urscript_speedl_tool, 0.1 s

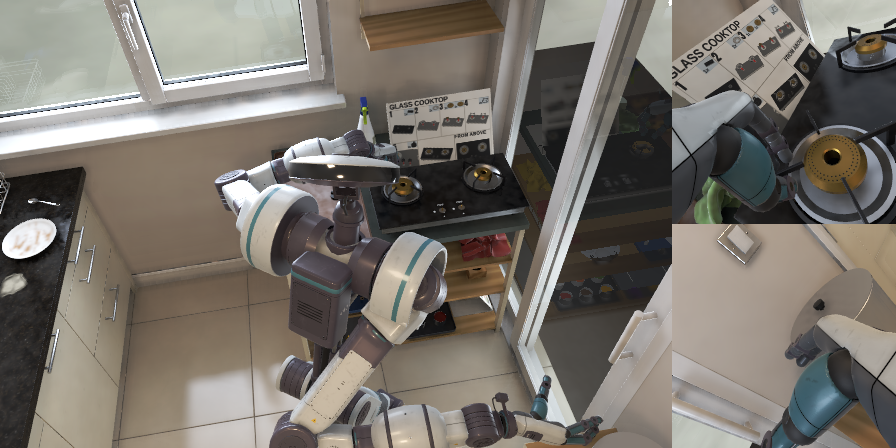R 477 1410 628, 71 17 68, 67 12 -73, 119, tips 21 -14 152, 30 130 154, 6 130 155. L 87 1530 1612, 13 99 -4, -61 5 -79, 18, tips 21 -39 153, 29 -78 154, 6 -77 154. Base. Camera 1660, -6 74 67, 100 8 0

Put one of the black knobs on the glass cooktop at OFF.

speedl(in_tool([0.000, 0.000, 0.000, 0.00, 0.00, 0.00]), a=5) # right
rq_move(0) # right
set_thumb([0.000, 0.000, 0.000]) # right
set_index([0.000, 0.000, 0.000]) # right
set_middle([0.000, 0.000, 0.000]) # right
speedl(in_tool([-0.005, 0.002, -0.076, 0.04, -0.08, 0.10]), a=5) # left
rq_move(212) # left
set_thumb([-0.001, 0.021, 0.005]) # left
set_index([-0.001, -0.021, 0.000]) # left
set_middle([0.000, -0.032, 0.004]) # left
set_base([0.000, 0.000, 0.00])
